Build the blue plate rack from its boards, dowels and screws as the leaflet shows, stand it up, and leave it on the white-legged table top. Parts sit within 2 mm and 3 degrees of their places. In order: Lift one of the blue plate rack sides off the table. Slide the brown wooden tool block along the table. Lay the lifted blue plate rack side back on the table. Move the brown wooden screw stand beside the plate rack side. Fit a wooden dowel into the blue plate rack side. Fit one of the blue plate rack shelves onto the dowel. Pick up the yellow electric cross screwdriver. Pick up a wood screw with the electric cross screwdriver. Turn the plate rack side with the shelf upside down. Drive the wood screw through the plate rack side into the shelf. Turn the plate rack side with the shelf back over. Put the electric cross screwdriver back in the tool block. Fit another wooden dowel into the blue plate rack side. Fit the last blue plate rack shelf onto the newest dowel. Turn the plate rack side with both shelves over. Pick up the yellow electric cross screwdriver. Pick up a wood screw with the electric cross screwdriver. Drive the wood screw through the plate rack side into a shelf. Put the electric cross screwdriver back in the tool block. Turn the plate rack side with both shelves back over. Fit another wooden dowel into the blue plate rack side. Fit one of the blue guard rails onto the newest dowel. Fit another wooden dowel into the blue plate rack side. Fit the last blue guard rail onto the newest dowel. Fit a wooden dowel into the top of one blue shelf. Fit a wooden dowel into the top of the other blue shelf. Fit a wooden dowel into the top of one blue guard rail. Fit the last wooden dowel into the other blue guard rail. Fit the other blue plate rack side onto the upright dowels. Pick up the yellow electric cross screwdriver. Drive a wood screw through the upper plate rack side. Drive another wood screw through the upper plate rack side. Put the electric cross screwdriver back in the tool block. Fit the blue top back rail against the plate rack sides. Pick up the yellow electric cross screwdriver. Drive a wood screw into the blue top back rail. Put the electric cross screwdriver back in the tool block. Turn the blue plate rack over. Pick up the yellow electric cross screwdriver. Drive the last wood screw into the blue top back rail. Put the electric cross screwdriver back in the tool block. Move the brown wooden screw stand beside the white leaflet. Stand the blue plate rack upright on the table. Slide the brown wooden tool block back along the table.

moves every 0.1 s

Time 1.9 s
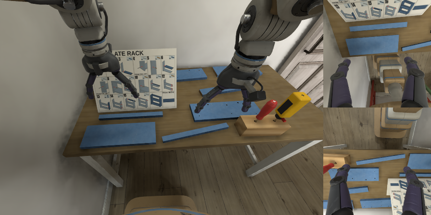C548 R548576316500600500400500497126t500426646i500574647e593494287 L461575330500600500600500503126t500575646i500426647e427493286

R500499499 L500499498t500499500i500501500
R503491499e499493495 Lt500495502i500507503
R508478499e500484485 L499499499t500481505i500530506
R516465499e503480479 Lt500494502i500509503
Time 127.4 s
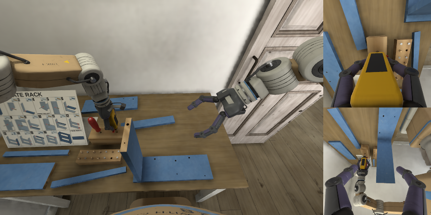C548 R529588315429570497504500400094t500444646i500555646e619554287 L443630340500600500503500400035t500526645i500475646e416535300

L499476498
L499471499
L500469499
L500468498
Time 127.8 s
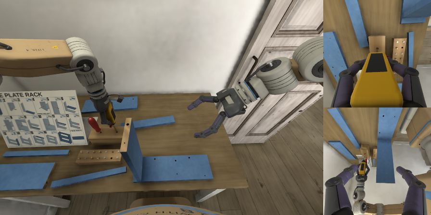C548 R529588315429570497504500400094t500444646i500555646e619554287 L443618340500600500503500400035t500526645i500475646e414529299

L499467497
L493469493
L485472487
L474477479e475480486
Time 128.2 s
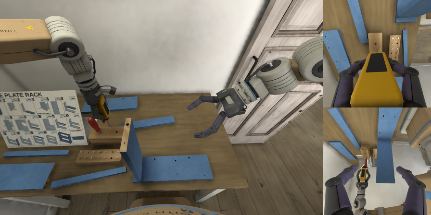C548 R529588314429570497504500400094t500444646i500555646e619554286 L439606337500600501503501400035t500526645i500475646e409521296

L466484473e467481481
L463500471e464494481
L464516472e466507483
L466525473499499500500e468515484
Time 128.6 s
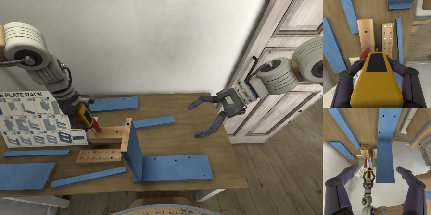C548 R529588315429570497504500400094t500444646i500555646e620554287 L423609325500600500503500400035t500526645i500475646e393517288

L467527473e469521484
L471521476e474517484
L476513479
L487504488
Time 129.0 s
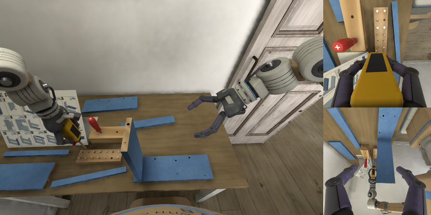C548 R529588315429570497504500400094t500444646i500555646e620554287 L412618316500600500504500400035t500526645i500475646e381524280

L496499496
hold
hold
hold
L501498498
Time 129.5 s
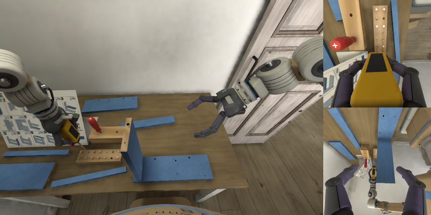C548 R529588315429570497504500400094t500444646i500555646e620554287 L411618316500600500504500400035t500526645i500475646e380525279

L501500498
L500504498500500499500
L499506498
L499507497501500499500
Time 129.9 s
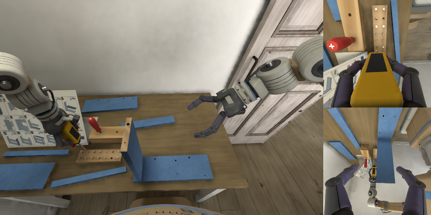C548 R529588315429570497504500400094t500444646i500555646e620554287 L411620316500600499504499400035t500526645i500475646e380526279

L500505498501500499500
hold
hold
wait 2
L500500499
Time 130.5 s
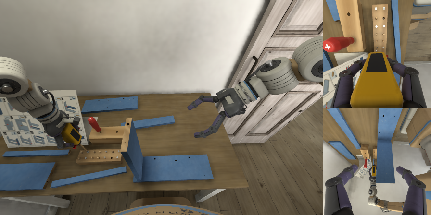C548 R529588315429570497504500400094t500444646i500555646e620554287 L411622316501600500504500400035t500526645i500475646e379527279

L500501499
L500502499
L501502499500500499500
L501502498
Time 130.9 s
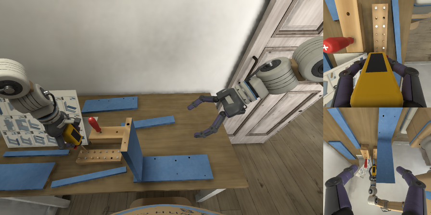C548 R529588315429570497504500400094t500444646i500555646e620554287 L411624316502600500503500400035t500526645i500475646e379528279

L500502499
hold
hold
hold
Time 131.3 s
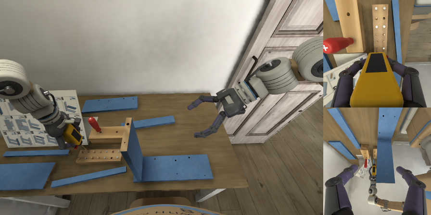C548 R529588315429570497504500400094t500444646i500555646e619554287 L411624316502600500504500400035t500526645i500475646e379529279

hold
L500498498
L500495498
L500491499
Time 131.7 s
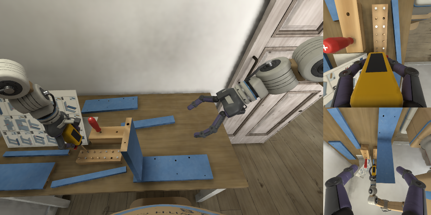C548 R529588315429570497504500400094t500444646i500555646e620554287 L411623316502600500504500400035t500526645i500475646e379528279

L500487499
L501484498
L501484498
L501488499
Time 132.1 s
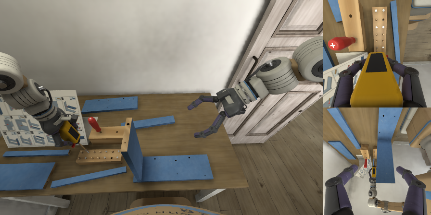C548 R529588315429570497504500400094t500444646i500555646e620554287 L411618316502600500504500400035t500526645i500475646e378526278

hold
hold
L500498499
R500500498499501500500t500495500i500505500 L500496499
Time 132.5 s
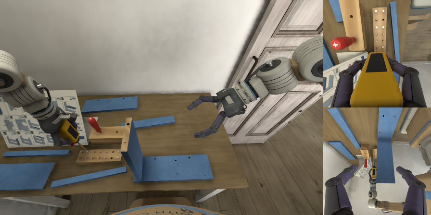C548 R529588315429570497504500400094t500444646i500555646e620554287 L411617316502600500504500400035t500526645i500475646e378525278

R498508496491508500500t500486500i500514500e502500498 L500487499
R495517495483517501500e502506496 L501478499
R493524493475524501500i500508500 L501483498
R490529492470529502500 L501492498
